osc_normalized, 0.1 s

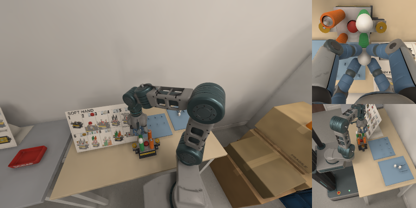R 395 185 206, 0 0 -100, 67 74 0, 20, tips 0 -18 157, 19 0 157, 0 21 158, -20 0 157. Base. Camera 23 149 747, 73 -13 -67, -17 -99 0

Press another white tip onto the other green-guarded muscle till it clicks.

[0.000, 0.000, 0.006, 0.000, 0.000, 0.000, 0.68, 0.000, -0.016, 0.001, 0.016, 0.000, 0.001, 0.000, 0.016, 0.001, -0.016, 0.000, 0.001, 0.000, 0.000, 0.000]
